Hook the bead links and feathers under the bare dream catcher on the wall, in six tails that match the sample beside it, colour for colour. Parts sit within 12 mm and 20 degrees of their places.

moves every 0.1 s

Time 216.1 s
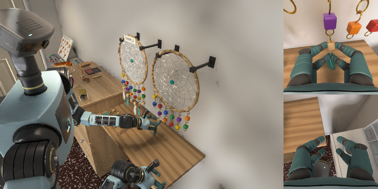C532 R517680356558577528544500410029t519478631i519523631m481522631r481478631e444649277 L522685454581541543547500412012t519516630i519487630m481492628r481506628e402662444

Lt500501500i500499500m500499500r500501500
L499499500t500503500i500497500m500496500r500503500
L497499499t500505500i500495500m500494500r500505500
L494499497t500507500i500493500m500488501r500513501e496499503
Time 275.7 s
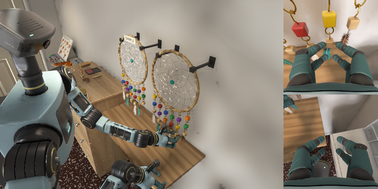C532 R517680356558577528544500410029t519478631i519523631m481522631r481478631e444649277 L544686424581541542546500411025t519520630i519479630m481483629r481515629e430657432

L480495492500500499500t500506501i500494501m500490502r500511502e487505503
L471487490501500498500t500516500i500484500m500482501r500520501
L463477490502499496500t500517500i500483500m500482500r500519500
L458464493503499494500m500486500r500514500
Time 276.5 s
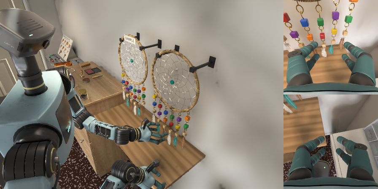C532 R517680356558577529544500410029t519478631i519523631m481522631r481478631e444649277 L521666418585530544546500411063t519540631i519461631m481461631r481539631e412662437

L463452499504499492500e481501508
L473466500503499494500
L483478500502499496500
L492489500
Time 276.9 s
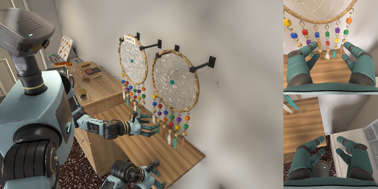C532 R517680356558577528544500410029t519478631i519523631m481522631r481478631e444649277 L512654418586523545546500411063t519540631i519461631m481460631r481539631e407662439

hold
L498498500
hold
hold
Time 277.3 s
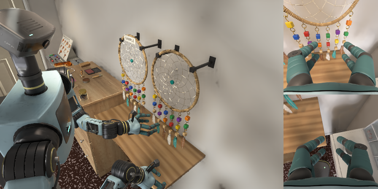C532 R517680356558577528544500410029t519478631i519523631m481522631r481478631e444649277 L511652418586521546547500412063t519540631i519461631m481460631r481539631e407662439

hold
hold
hold
hold
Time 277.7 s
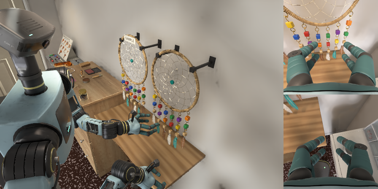C532 R517680356558577528544500410029t519478631i519523631m481522631r481478631e444649277 L511652418586521546547500412063t519540631i519461631m481460631r481539631e407662439

hold
hold
hold
hold
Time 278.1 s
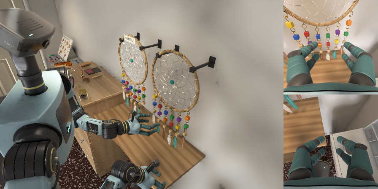C532 R517680356558577528544500410029t519478631i519523631m481522631r481478631e444649277 L511652418586521546547500412063t519540631i519461631m481460631r481539631e407662439

done
